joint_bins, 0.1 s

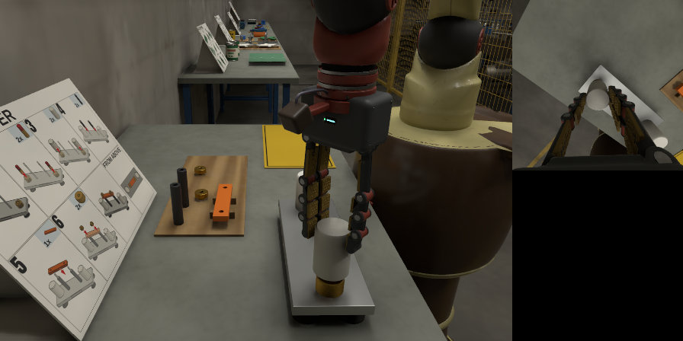R joints -35 15 28 91 0 47 -169, 493 332 140, -2 -1 -100, 41 -91 0, 47. Torso joints 258. Camera 731 699 410, -30 -86 -41, -94 33 0

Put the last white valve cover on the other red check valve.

128 129 129 128 128 127 128 72 128
